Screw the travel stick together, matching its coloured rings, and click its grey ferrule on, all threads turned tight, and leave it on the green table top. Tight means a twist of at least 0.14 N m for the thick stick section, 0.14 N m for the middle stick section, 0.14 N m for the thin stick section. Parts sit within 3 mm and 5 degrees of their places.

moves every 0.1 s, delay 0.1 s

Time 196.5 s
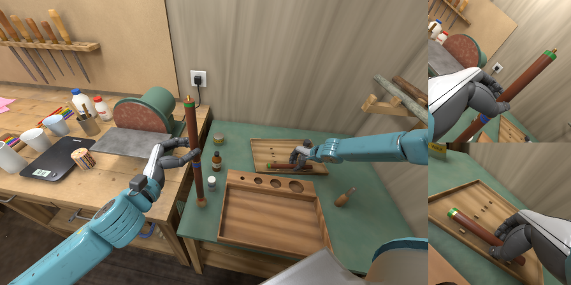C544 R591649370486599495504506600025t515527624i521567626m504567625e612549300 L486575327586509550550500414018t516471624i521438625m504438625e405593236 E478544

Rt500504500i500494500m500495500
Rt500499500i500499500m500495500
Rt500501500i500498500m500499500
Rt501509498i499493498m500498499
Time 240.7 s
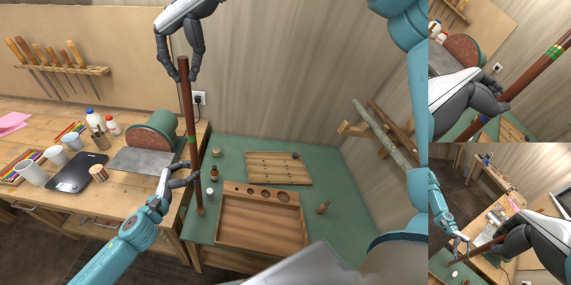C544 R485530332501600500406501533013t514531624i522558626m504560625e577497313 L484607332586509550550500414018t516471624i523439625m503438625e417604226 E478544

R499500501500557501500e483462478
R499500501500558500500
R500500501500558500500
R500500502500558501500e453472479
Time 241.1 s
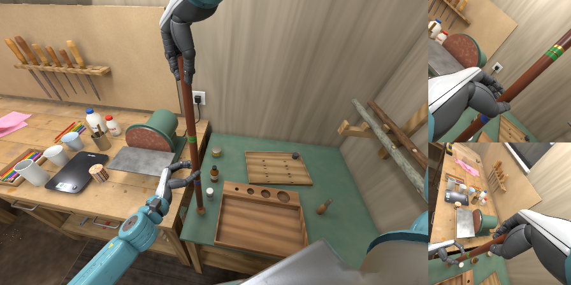C544 R485530332501600500461501592012t515531624i522558625m504560625e566483305 L484607332586509550550500414018t516471624i523439625m503438625e417604226 E478544

R500500502500558501500
R500500501500557500500 Li497528486m502514494
R500500500500557500500e446495486
R500500500500557500500
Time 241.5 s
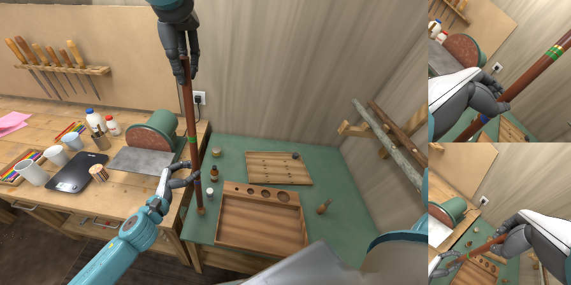C544 R485530333499600499534501594012t515531624i522558625m504560625e550477299 L484607332586509550550500414018t516471624i522439625m504438625e417604226 E478544

R500500500500555500500 Lt503461482i498527486m500512495
R501500500500545499500
R501500500500532499500
R501500500501517500500t505522493 Li499526488
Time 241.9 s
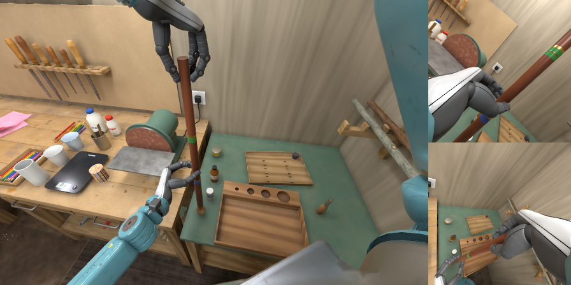C544 R486530333500600500592500538012t515531624i522558625m504560625e529481297 L484606332586509550550500413018t515471624i520439625m506438625e417604226 E478544

R500500500
R500500500500501500500
hold
hold
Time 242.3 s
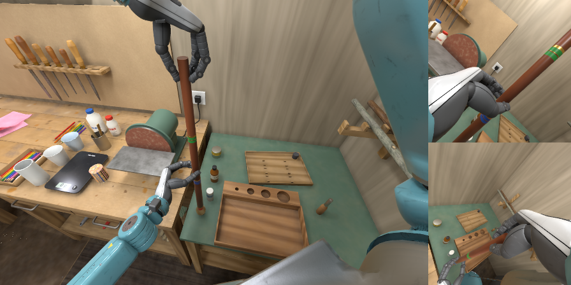C544 R486530333500600501596500529012t516531624i522558625m504560625e528482297 L484607332586509550550500414018t515471624i522439625m506438625e417604226 E478544

R500500501500498500500t502516495i498489496m500494497
R500500500500496500500t501505499i499496499m500498499
R500500500500494500500t500499500i500501500m500501500
R500500500500491500500t500499500i501501500m500501500
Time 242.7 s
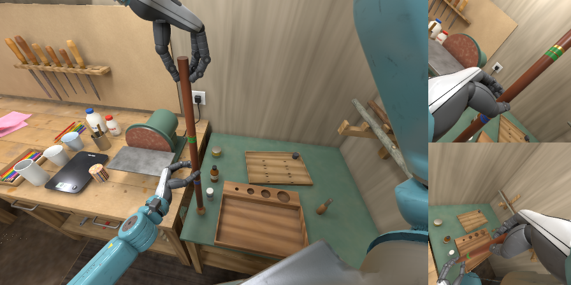C544 R486530333500600500595500531013t516531625i521559626m504560625e528482297 L484607332586509550550500414018t515471624i522439625m506438625e417604226 E478544

R500500501500483500500t500499500i501501500m500502500
R500500501500473500500t500498500i500502500m500503500
R500500500500460500500t499495499i500507499m500506500e531488499
R500500500500449500500t499491499i499510499m500508500
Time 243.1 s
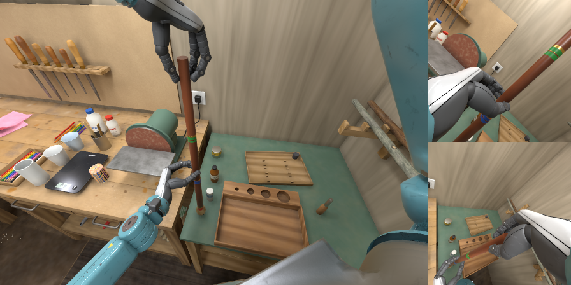C544 R486530333500600500580500560019t516528625i522562626m504563625e537478297 L484607332586509550550500414018t515471624i522439625m506438625e417604226 E478544

R500500500500444500500t499495500i499508500 Lt505461482i498527487
R500500501500443500500t499499500i499504500e552504512
R499500501500443500500
R499500500499443500500
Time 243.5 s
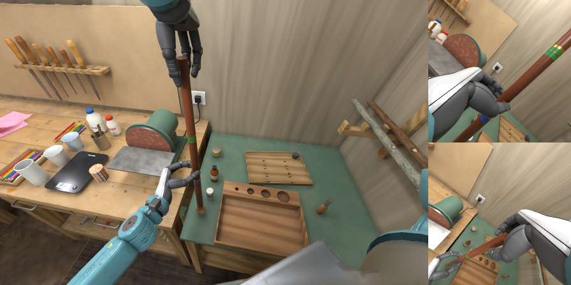C544 R485530333500600500521500598033t515522624i521570625m504570625e553478300 L484607332586509550550500414018t516471624i521439625m506438625e417604226 E478544

R500500500499444500500e547527519
R500500500500446500500
R500500500500455500500
R500501501500467500500
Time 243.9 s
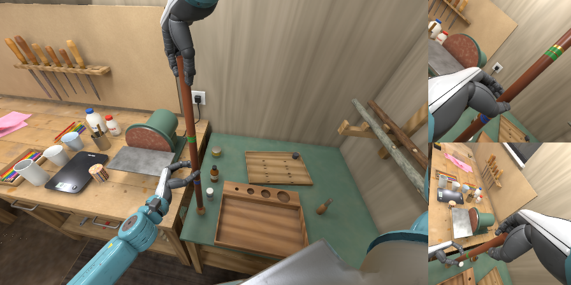C544 R485530332500600500442500582032t515523624i521571625m504570625e572488308 L484607332586509550550500414018t516471624i521439625m506438625e417604226 E478544

R500501501500482500500
hold
R500500500
hold
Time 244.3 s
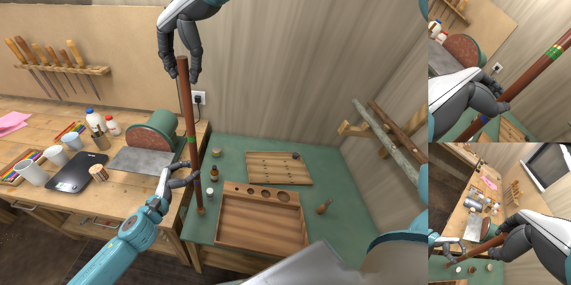C544 R485530333500600501420499560032t515523624i521571625m504570625e577495312 L484607332586509550550500414018t516471624i521439625m506438625e417604226 E478544

hold
R499501501499501500500t500505500i500496500m500495500
R498501500499502500500
R499500500499502499500t500505500i500496500m500495500
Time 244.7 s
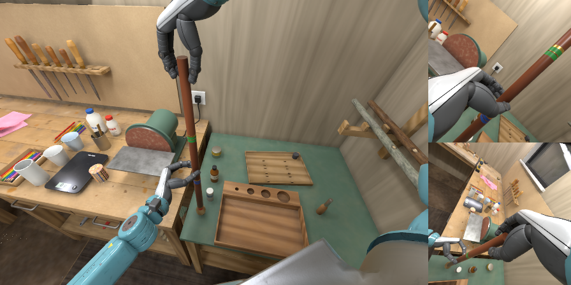C544 R485530333500600500421500561027t515525624i521569625m504568625e576494312 L484607332586509550550500414018t516471624i521439625m506438625e417604226 E478544

Rt500504500i500496500m500495500
R500500501500501500500t500504500i500496500m500495500
Rt500504500i500496500m500495500
R500500500500501500500t500498500i500496500m500494500
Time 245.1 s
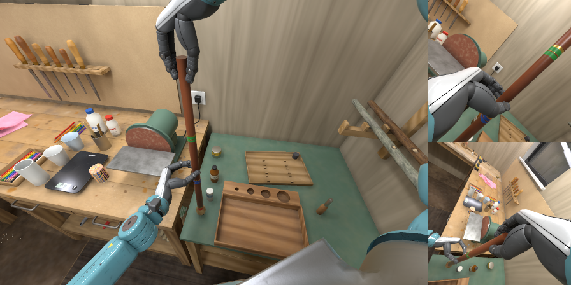C544 R485530333500600499422501562017t515530624i521563625m504561626e576494312 L484607332586509550550500414018t516471624i521439625m506438625e417604226 E478544

R500500500500502500500i500496500m500499500
Ri500495500
Ri500495500
Rt501508499i500497499m500496499
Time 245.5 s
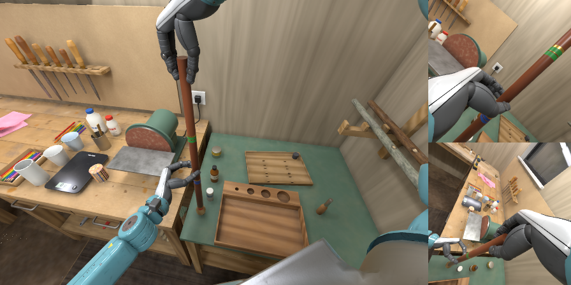C544 R485530333500600500423501564017t515527624i521559626m504560626e575494311 L484607332586509550550500414018t516471624i521439625m506438625e417604226 E478544

R500501501500501500500t502518495i499492496m501493497
R500501501500505500500t502521494i499490495m501493497
R500500500500509500500t502522493i499487495m501492497e497491494
R500500500500519500500t502523492i499486494m500492496
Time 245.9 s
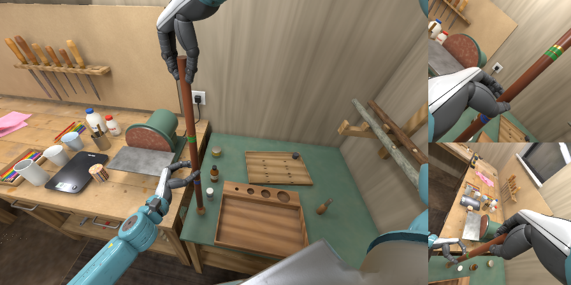C544 R485530333500600499427501569013t515530624i521558625m504558625e575492310 L484606332586509550550500414018t516471624i521439625m506438625e417604226 E478544

R500500500500527500500i499486495
R499500500500529500500t502522492m500491496
R500500501500525500500
R500500501500516500500
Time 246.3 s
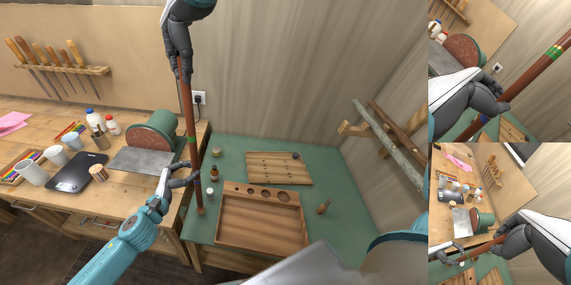C544 R485530333500600499455501589013t514531624i521558625m504558625e570487307 L484606332586509550550500414018t516471624i521439625m506438625e417604226 E478544

hold
Rt505525490i499485493m501490495
Rt506528489i499483493m501489495
Rt507531486i499481491m501488494
R500500500500504500500
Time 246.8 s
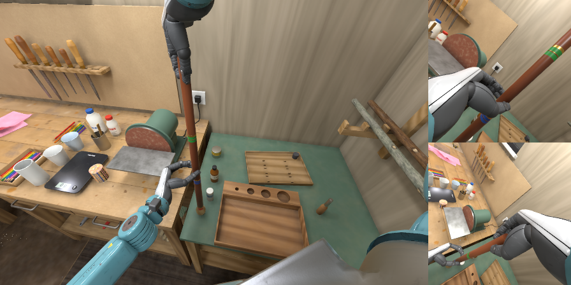C544 R485530333500600499463501593012t513531624i521558625m503558625e568485306 L484606332586509550550500414018t516471624i521439625m506438625e417604226 E478544

R500500500500509500500t506531487e493492495
R500500500500511500500
R500500500500511500500 Lt506461482
R500500501500511500500
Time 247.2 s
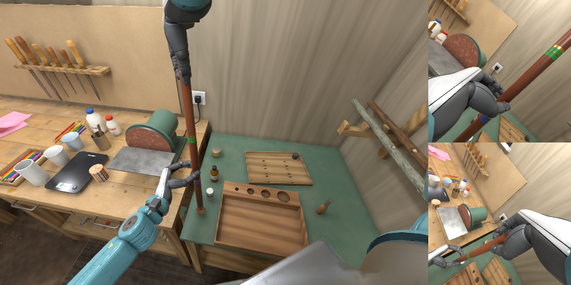C544 R485530333500600500475500597012t512531624i522557625m503558625e565483305 L484607332586509550550500414018t516471624i521439625m506438625e417604226 E478544

R500500501500511500500
R500500500500511500500t509531487i498482492m501487494
R500500500500511500500
R500500500500511499500
